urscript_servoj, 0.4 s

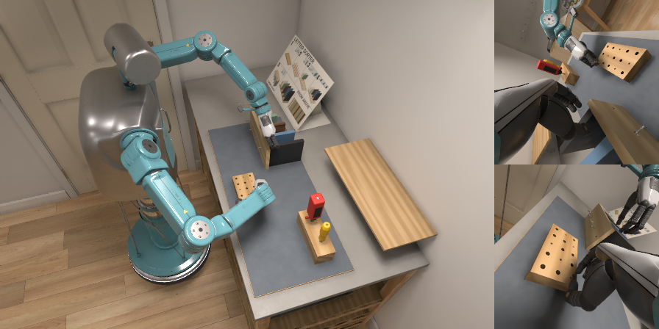R joints 52 64 -64 99 100 -49 -52, 446 -265 51, 2 5 -100, 34 94 5, 9, tips 17 30 106, 18 63 108, 7 44 74. L joints 107 6 -117 74 116 -29 -41, 554 -77 162, 32 0 -95, 2 100 1, 36, tips 15 -22 124, 21 -72 125, 4 -73 125. Torso joints 325. Base. Camera 198 -1000 1219, 16 61 -78, 97 -26 0
servoj([0.9058, 1.1227, -1.1128, 1.7358, 1.7532, -0.8590, -0.9016]) # right
rq_move(232) # right
set_thumb([0.017, 0.030, 0.106]) # right
set_index([0.018, 0.063, 0.108]) # right
set_middle([0.007, 0.044, 0.074]) # right
servoj([1.8622, 0.0999, -2.0435, 1.2839, 2.0315, -0.4995, -0.7190]) # left
rq_move(160) # left
set_thumb([0.015, -0.022, 0.124]) # left
set_index([0.021, -0.072, 0.125]) # left
set_middle([0.004, -0.073, 0.125]) # left
set_torso([0.325])
set_base([0.000, 0.000, 0.0000])

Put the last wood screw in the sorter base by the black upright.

servoj([0.8904, 1.1097, -1.1205, 1.7324, 1.7366, -0.8390, -0.8997]) # right
set_thumb([0.018, 0.030, 0.107]) # right
rq_move(159) # left
set_index([0.021, -0.073, 0.125]) # left
